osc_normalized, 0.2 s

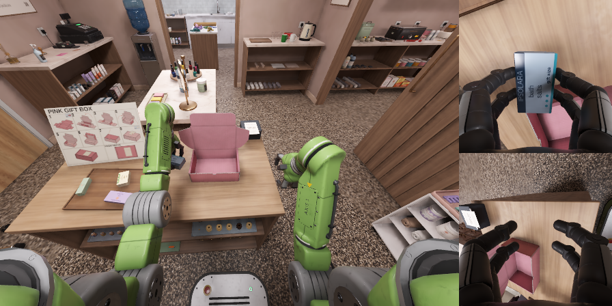R 460 -213 174, 47 0 -88, -88 -1 -47, 52, tips 19 -34 147, 18 34 146, -18 34 146, -18 -35 147. L 581 252 114, 3 10 -100, 95 -33 -1, 49, tips 19 32 146, 18 -33 146, -18 -33 146, -18 32 146. Base. Camera 113 -1 657, 68 -1 -73, -2 -100 0

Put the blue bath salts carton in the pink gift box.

[0.000, -0.002, -0.001, 0.000, 0.000, 0.000, 0.17, 0.000, 0.000, 0.000, 0.000, 0.000, 0.000, 0.000, 0.000, 0.000, 0.000, 0.000, 0.000, 0.070, -0.332, 0.020, 0.007, 0.004, 0.200, 0.45, 0.000, 0.000, 0.000, 0.000, 0.000, 0.000, 0.000, 0.000, 0.000, 0.000, 0.000, 0.000, 0.000, 0.000, 0.000]
